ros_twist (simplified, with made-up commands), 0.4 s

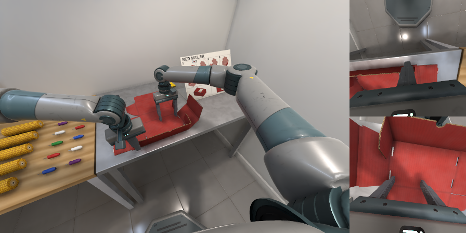R 655 -118 16, -16 -3 -99, -18 98 0, 90. L 463 68 48, 12 -9 -99, -17 98 -11, 0. Base. Camera 131 -21 533, 69 -18 -70, -26 -97 0

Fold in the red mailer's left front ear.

right_twist: {linear: {x: 0.000, y: 0.000, z: 0.000}, angular: {x: 0.00, y: 0.00, z: 0.00}}
right_gripper: {position: 0.090}
left_twist: {linear: {x: 0.147, y: -0.073, z: -0.027}, angular: {x: 0.00, y: 0.00, z: 0.00}}
left_gripper: {position: 0.000}
cmd_vel: {linear: {x: 0.000, y: 0.000}, angular: {z: 0.000}}
